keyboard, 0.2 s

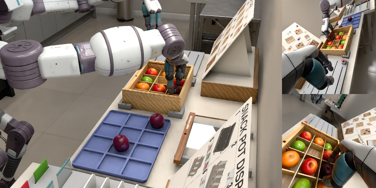R 124 593 1083, 0 100 0, 49 0 87, 32, tips 20 22 153, 24 94 155, 9 55 79. L 42 499 1460, 0 100 0, -45 0 89, 16, tips 22 -40 153, 34 -76 155, 9 -76 154. Base. Camera 1459, -1 50 86, 100 1 0

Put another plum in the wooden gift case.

R> x1 index 3 0 0
